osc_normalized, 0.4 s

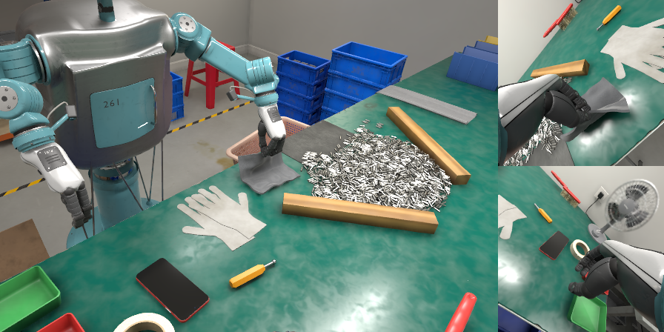R 519 -301 152, 0 1 -100, 100 0 0, 26, tips 15 26 124, 21 67 125, 4 67 125. L 529 220 74, -17 2 -99, -98 11 17, 0, tips 15 -36 124, 22 -48 125, 4 -46 125. Camera 1097 -456 640, -56 60 -57, 70 71 6

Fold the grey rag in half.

[0.000, 0.000, 0.000, 0.000, 0.000, 0.000, 0.46, 0.000, 0.000, 0.000, 0.000, 0.000, 0.000, 0.000, 0.000, 0.000, 0.108, -0.032, -0.047, 0.028, 0.133, -0.084, 1.00, 0.000, 0.000, 0.000, 0.000, 0.000, 0.000, 0.000, 0.000, 0.000]
